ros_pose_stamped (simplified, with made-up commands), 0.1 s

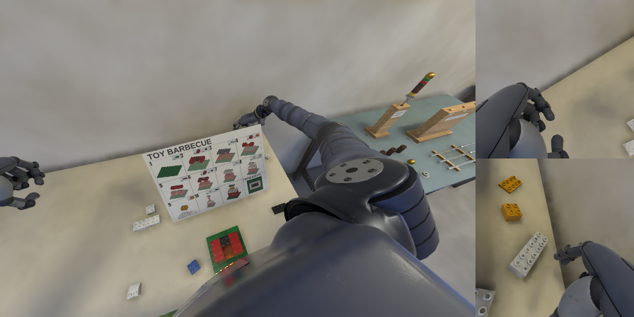R 587 -452 53, -1 1 -100, 81 59 0, 96, tips 15 -12 123, 24 106 124, 7 106 125, -10 41 65, -21 39 60. L 501 220 332, -1 0 -100, -97 22 1, 12, tips 18 -28 106, 17 -66 108, 6 -44 74, -10 -40 66, -22 -39 59. Base. Head -37 53. Camera 110 -44 663, 48 -36 -80, -60 -80 0
right_pose: {position: {x: 0.5870, y: -0.4524, z: 0.0534}, orientation: {x: -0.455, y: -0.891, z: -0.002, w: 0.005}}
right_gripper: {position: 0.0960}
right_thumb: {thumb_x: 0.0150, thumb_y: -0.0123, thumb_z: 0.1230}
right_index: {index_x: 0.0238, index_y: 0.1057, index_z: 0.1240}
right_middle: {middle_x: 0.0067, middle_y: 0.1062, middle_z: 0.1249}
right_ring: {ring_x: -0.0098, ring_y: 0.0407, ring_z: 0.0654}
right_little: {little_x: -0.0215, little_y: 0.0390, little_z: 0.0597}
left_pose: {position: {x: 0.5006, y: 0.2205, z: 0.3317}, orientation: {x: 0.622, y: -0.783, z: -0.002, w: 0.003}}
left_gripper: {position: 0.0117}
left_thumb: {thumb_x: 0.0176, thumb_y: -0.0283, thumb_z: 0.1058}
left_index: {index_x: 0.0173, index_y: -0.0663, index_z: 0.1079}
left_middle: {middle_x: 0.0063, middle_y: -0.0436, middle_z: 0.0737}
left_ring: {ring_x: -0.0096, ring_y: -0.0401, ring_z: 0.0659}
left_little: {little_x: -0.0216, little_y: -0.0390, little_z: 0.0592}
base: {forward: 0.0000, left: 0.0000, turn_left: 0.000}
head: {pan: -0.640, tilt: 0.926}

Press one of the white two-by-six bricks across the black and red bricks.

right_pose: {position: {x: 0.6065, y: -0.4082, z: 0.0483}, orientation: {x: -0.474, y: -0.881, z: -0.001, w: 0.001}}
right_thumb: {thumb_x: 0.0152, thumb_y: -0.0118, thumb_z: 0.1230}
right_index: {index_x: 0.0238, index_y: 0.1053, index_z: 0.1242}
right_middle: {middle_x: 0.0067, middle_y: 0.1064, middle_z: 0.1248}
right_ring: {ring_x: -0.0098, ring_y: 0.0408, ring_z: 0.0652}
right_little: {little_x: -0.0211, little_y: 0.0391, little_z: 0.0594}
left_pose: {position: {x: 0.5005, y: 0.2202, z: 0.3316}, orientation: {x: 0.622, y: -0.783, z: -0.002, w: 0.003}}
left_gripper: {position: 0.0120}
left_thumb: {thumb_x: 0.0176, thumb_y: -0.0287, thumb_z: 0.1054}
left_index: {index_x: 0.0171, index_y: -0.0662, index_z: 0.1079}
left_middle: {middle_x: 0.0063, middle_y: -0.0437, middle_z: 0.0736}
left_ring: {ring_x: -0.0096, ring_y: -0.0401, ring_z: 0.0658}
left_little: {little_x: -0.0213, little_y: -0.0391, little_z: 0.0590}
base: {forward: 0.0001, left: 0.0000, turn_left: 0.000}
head: {pan: -0.638, tilt: 0.925}
